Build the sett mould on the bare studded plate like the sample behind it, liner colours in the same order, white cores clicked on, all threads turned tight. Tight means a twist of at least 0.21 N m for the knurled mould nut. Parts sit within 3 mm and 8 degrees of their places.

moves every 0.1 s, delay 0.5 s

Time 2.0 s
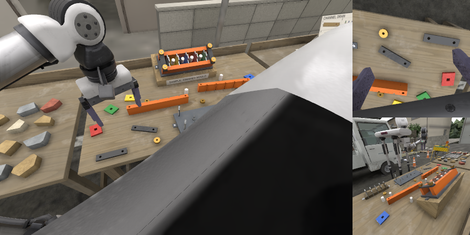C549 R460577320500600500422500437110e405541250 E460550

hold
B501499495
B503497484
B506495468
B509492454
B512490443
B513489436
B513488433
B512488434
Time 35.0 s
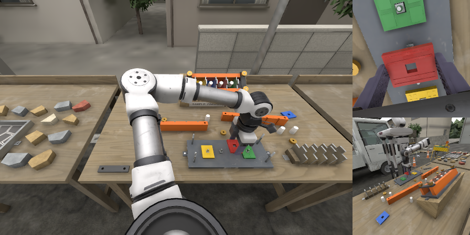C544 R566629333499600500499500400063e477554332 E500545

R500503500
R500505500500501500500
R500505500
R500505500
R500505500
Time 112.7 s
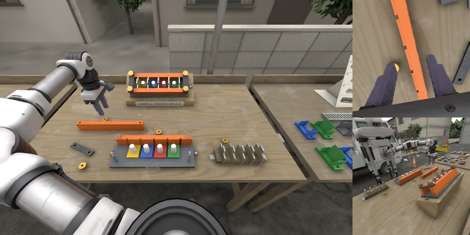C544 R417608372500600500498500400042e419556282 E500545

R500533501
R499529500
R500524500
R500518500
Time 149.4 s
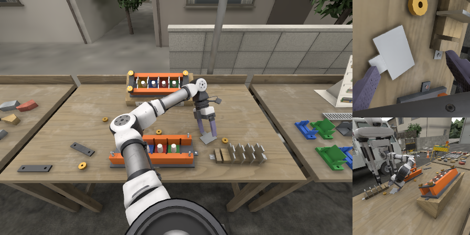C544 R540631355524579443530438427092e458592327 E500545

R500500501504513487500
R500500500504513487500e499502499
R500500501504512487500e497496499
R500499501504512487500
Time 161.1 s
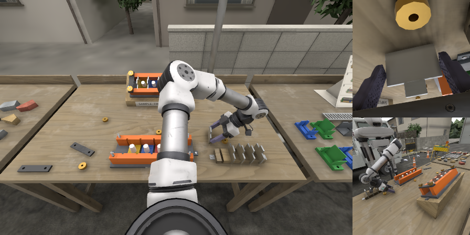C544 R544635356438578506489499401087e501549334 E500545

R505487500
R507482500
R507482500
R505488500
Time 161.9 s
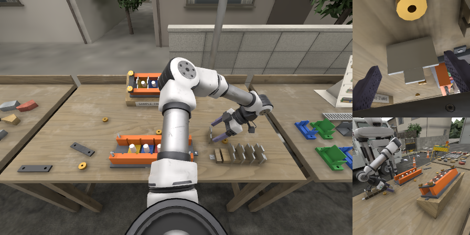C544 R547628356438578507489499401088e502546332 E500545

hold
hold
R499490500501497499500
R498481500503493499460
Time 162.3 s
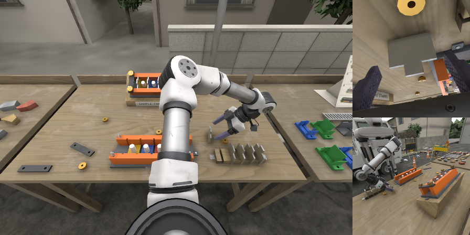C544 R547627356438578506489499401088e502546332 E500545

R497483500508482498460
R497490500512472497460
R497495500513467495460
R497496500513467493460
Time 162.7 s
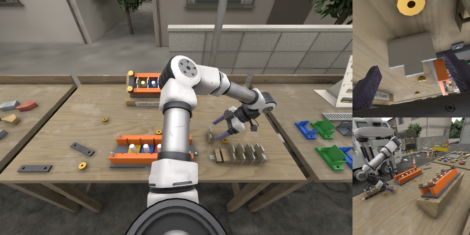C544 R547626355439579506490500400088e502545332 E500545

R496496500513468491472e476501499
R496497501514468490500e469504499
R496499503513468488500e464508499
R497499503513469486500e459513498
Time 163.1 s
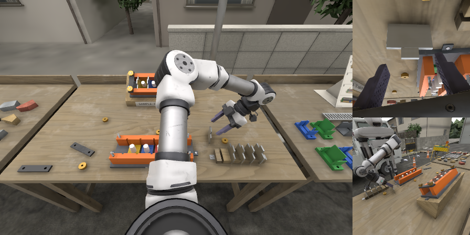C544 R546620355442582496527514405050e499541330 E500545

R497499504513470484500e454517496
R497499505513471483500e452520493
R498498505512472481500e453515488
R498498505511474481500e457507484
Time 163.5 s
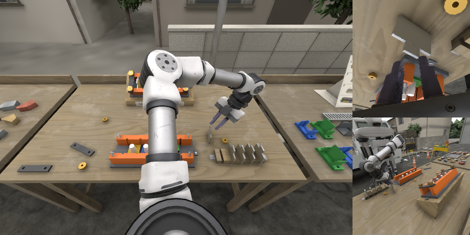C544 R544619356460591489571523433022e486542330 E500545

R499498504507484488500
hold
hold
R500500500500500500500
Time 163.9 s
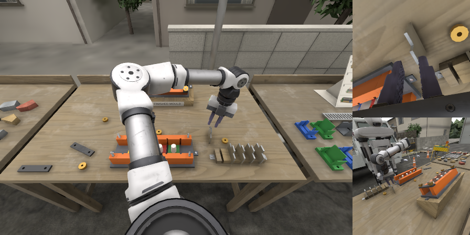C544 R543618358489599495596509474022e466549327 E500545

hold
R499501499
R500509494
R500516490
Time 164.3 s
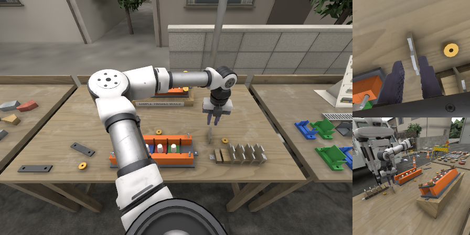C544 R543618359500600500599500488022e459550324 E500545

R500519492
R500519496
R501517499
R501512500
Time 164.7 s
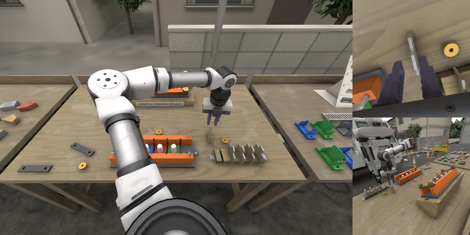C544 R543620358500600500599500488022e459551324 E500545

R500507500
hold
hold
R500499500500501500478
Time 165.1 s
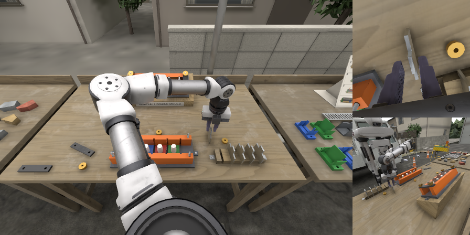C544 R543627356500600500599500488022e459554325 E500545

hold
hold
hold
hold
hold
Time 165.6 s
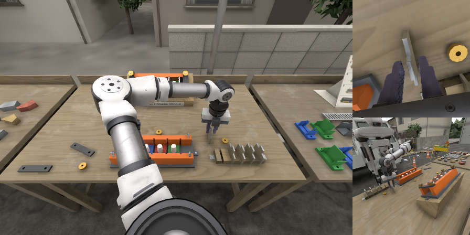C544 R543629356500600500599500488022e459555325 E500545

hold
hold
R499491500
R498481499
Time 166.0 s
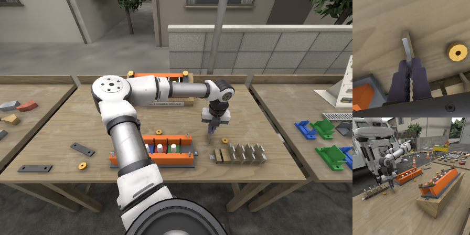C544 R543629356500600500599500487005e459555325 E500545

R490472494500499500500
R482468489500498500500
R473468484500497500500e473494480
R467470480500497500500e467504477
R465471479499497500500e467499473
R464472479499497500500e470492469
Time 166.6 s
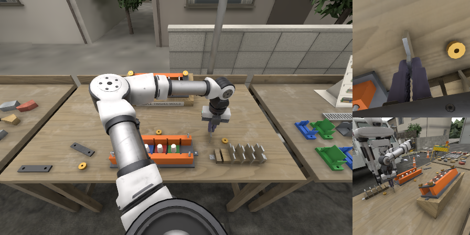C544 R542624355500600500599500487005e457551322 E500545

R462479477500497500500
R461488476500497500500
R464501478500497500500
R469513481499497501500
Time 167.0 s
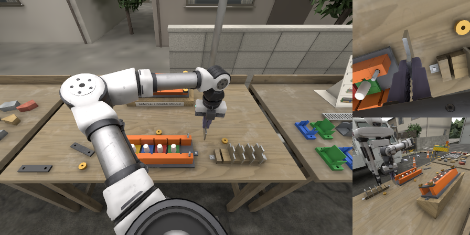C544 R530610348500600501600500491005e443549312 E500545

R480520487
R490520494500499500500
R496512498
hold
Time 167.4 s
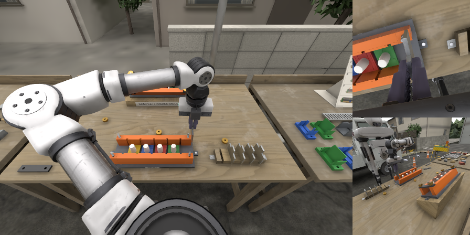C544 R513603338500600501600500496005e430548296 E500545

hold
hold
R501501500
R501503500
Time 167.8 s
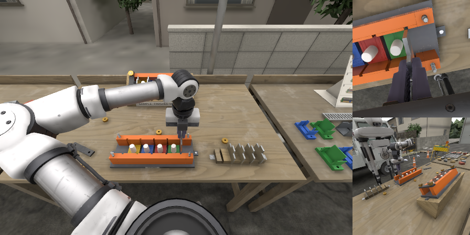C544 R505611334500600500600500499005e425551291 E500545

R501504500
R501505500
R500505500
R500504500
R500504500
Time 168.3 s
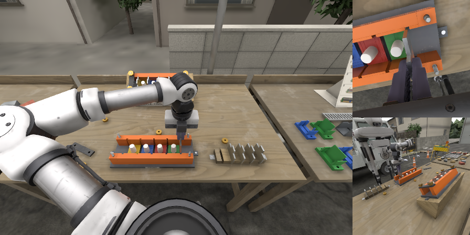C544 R506612334500600500600500499005e425551291 E500545

R500505500
R500505500
R500504500
R500504500
